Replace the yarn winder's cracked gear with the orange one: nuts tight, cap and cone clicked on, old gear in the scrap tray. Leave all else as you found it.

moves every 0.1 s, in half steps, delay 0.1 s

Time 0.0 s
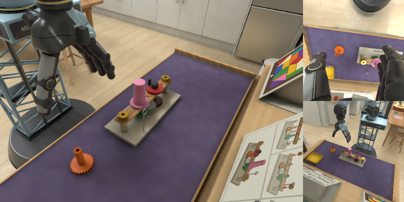C540 R458573348500600500549500587152t500408676i530590678m500590678r470590678e390428404

hold
Ri500503499r500503499
Ri500513494r500513494
Ri500520490r500520490
Ri500528483r500528483
Ri500521485r500521485
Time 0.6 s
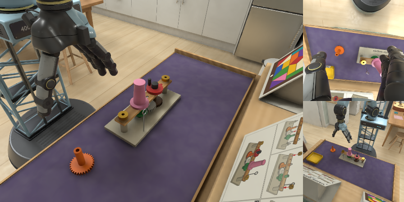C540 R458573348500600500549500587152t500408676i530611668m500590678r470611668e390428404

Ri500511491r500511491
Ri500505496r500505496
hold
Ri500507494r500507494
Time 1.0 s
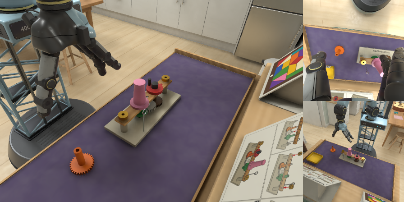C540 R458573348500600500549500587152t500407676i530620661m500590678r470620661e390428404

Rt500504500m500497500
R502500502t500507500m500493500
R505498503500502500500t500510500m500490500
R507498503t500510499m500490499
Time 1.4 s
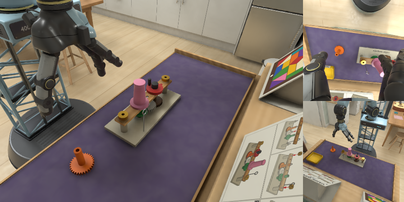C540 R459573348500600500550500587145t500414676i530625657m500583679r470625657e390428404

R509498505500504500500t500510499m500490499
R511498506500504500500t500508500m500490500
R514496508500504500500t500506500m500490500
R514496508500506500500t500506500m500489500
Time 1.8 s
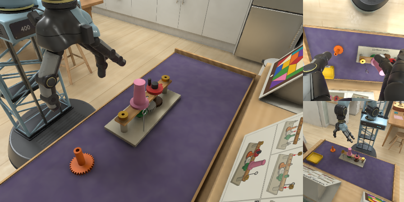C540 R461572350500600500552500585122t500425676i530625657m500570678r470625657e391428404

R516496507500506500500t500507500m500489500
R517496507500506500500t500508500m500489500
R520494509500508500500t500508499m500489500
R522494510500508500500t500508500m500488500
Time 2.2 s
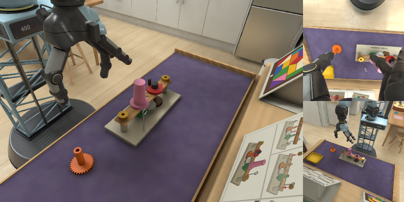C540 R464572351499600500555500583103t500431676i530625657m500558678r470625657e393428405

R524494512500508500500t500508500m500488500
R524494512500508500500t500509500m500488500
R525494514500510500500t500510500m500489500
R525494514500510500500t500510500m500489500
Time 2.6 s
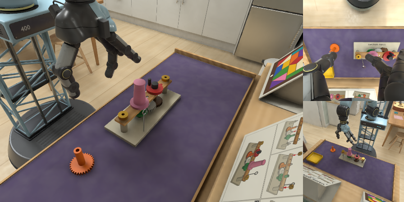C540 R469570354499600500561500579077t500442676i530625657m500542678r470625657e396428406

R525494514500510498500t500509500m500495500
R524494512500508498500t500509500m500495500
R524494512500508500500t500510500m500496500
R526496512500510500500t500511500
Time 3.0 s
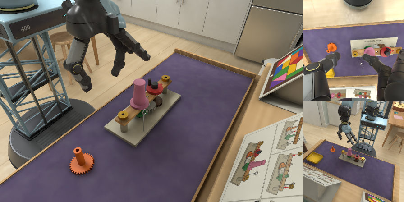C540 R474569356500600500566500575059t500453676i530625657m500535678r470625657e398429407

R526496512500510500500t500512500
R522496512500510500500t500505499i500499500m500491498r500499500
R525496514500508500500t500517496i500496503m500473491r500496503
R525496514500510500500t500502500i500501499m500501501r500501499
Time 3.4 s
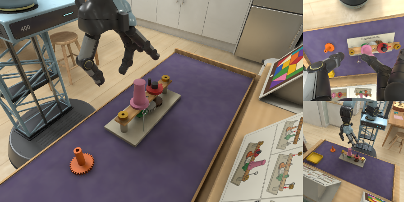C540 R479568358500600500571500570043t500462676i530623658m500529677r470623658e400429408

R524496512500510500500t500501501m500510503
R524498512500510500500
R524498512500508500500
R527498514500508498500m500502500
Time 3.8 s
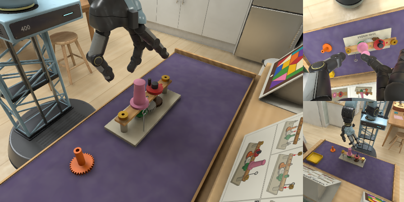C540 R485568361499600500576500565044t500465676i530625656m500532678r470625656e404430409

R524498512500508498500
R522498512500508500500
R522500510500508500500
R520500509500508500500
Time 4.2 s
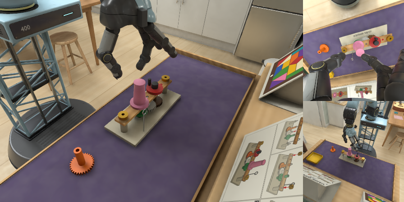C540 R490567364500600500580500560045t500465676i530625656m500533678r470625656e407430409

R518500509500506500500
R516502507500506500500
R514504508500506500500
R511504506
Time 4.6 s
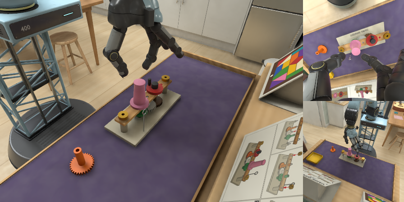C540 R493568365500600500583500556045t500465676i530625656m500533678r470625656e409431409

R509504505500502498500
R507506503500502498500
R502506502500502500500
R502506502
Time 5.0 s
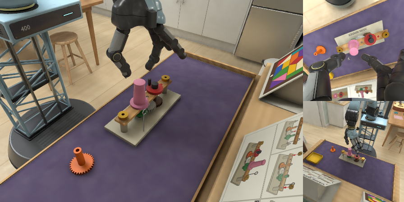C540 R494569366500600500584500555045t500465676i530625656m500533678r470625656e411432409

hold
hold
R500502500t500501500m500499500
R502516498t500503499i500499501m500497499r500499501
R502532498t500507498i500496504m500490497r500496504
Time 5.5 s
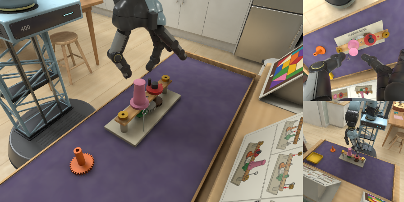C540 R494570366500600500584500555045t500465676i530625656m500533678r470625656e411432409

R501548496t500502499i500499500m500497499r500499500
R502552498t500500501i500501499m500502501r500501499
R500544498t500498501i500502498r500502498
R500530500
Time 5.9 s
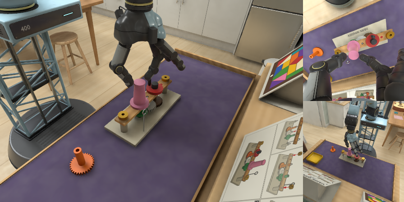C540 R495579365500600500584500555038t500468675i530624657m500529677r470624657e415436405

hold
R500504502
hold
R500500500t500502500m500498500
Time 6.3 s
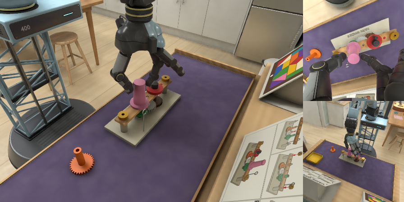C540 R495582366500600500584500555040t500467676i530624657m500531678r470624657e416437404

Rt500505500m500495500
hold
Rt500505500m500495500
Rt500505500m500495500
Rt500503499m500495499
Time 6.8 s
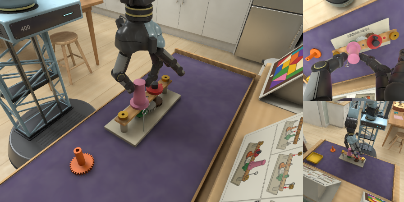C540 R495582365500600500584500555030t500472676i530624657m500526678r470624657e416437404

Rt500511497i500495504m500482494r500495504
Rt500520492i500493506m500470486r500493506
Rt500523491i500492506m500466484r500492506
Ri500492506m500468485r500492506
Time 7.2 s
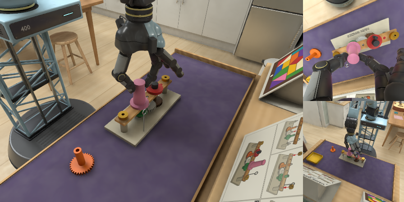C540 R495582365500600500584500555024t500475675i530618662m500522677r470618662e416437404

Ri500492506m500469486r500492506
Rt500521492i500492505r500492505
Ri500492505m500469487r500492505
R500498500t500520492i500492505m500470487r500492505
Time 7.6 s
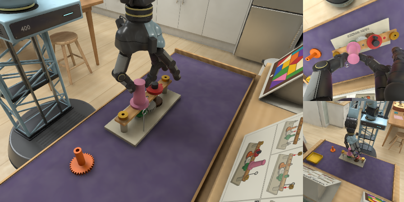C540 R495582365500600500584500555024t500475675i530609668m500523677r470609668e416437404

R500492500i500492505r500492505
R500484500i500492505r500492505
R500470500t500519493i500492504m500471488r500492504
R500460502500502500500
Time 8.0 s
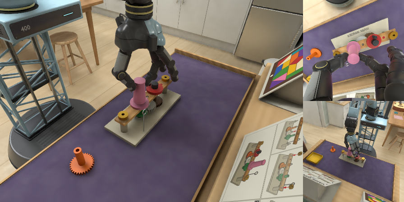C540 R495579365500600500584500555024t500475675i530599675m500523677r470599675e415436405

R516462509500506500500
R534468518500510500500i500498501r500498501
R563484534500516500500
R583498542500524500500m500472488
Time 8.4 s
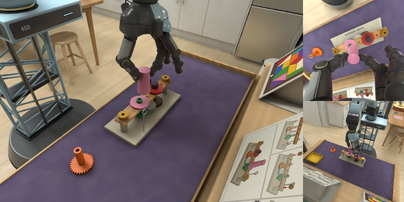C540 R501573369500600500587500549024t500475675i530595676m500523677r470595676e417435409

R596510550502526498500t500518493i500499500r500499500
R599518552502528498500
R596524550500528498500
R597528552500528498500
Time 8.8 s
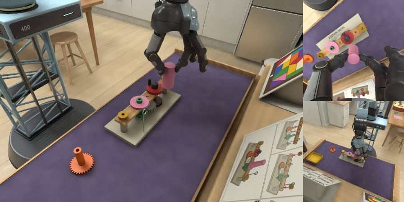C540 R521576379501600500595499531024t500475675i530594676m500523677r470594676e431441411

R594532550500526498500
R594534550500526498500
R592540549500526498500
R592542549500526498500
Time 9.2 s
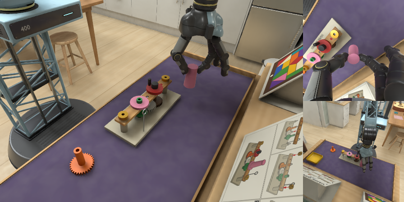C540 R538582388501600500599499514024t500475675i530594676m500523677r470594676e442448414

R587548545500524498500
R583554544499522496500
R565558535499518496500
R545556523500512498500
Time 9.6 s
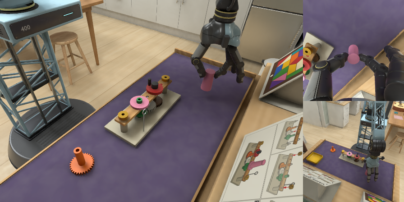C540 R556592398501600500600499497024t500475675i530594676m500523677r470594676e457460419

R522544510500506498500
R507530503t500514495m500478492
R498512498t500505499m500492498
R498504498t500499500m500500501
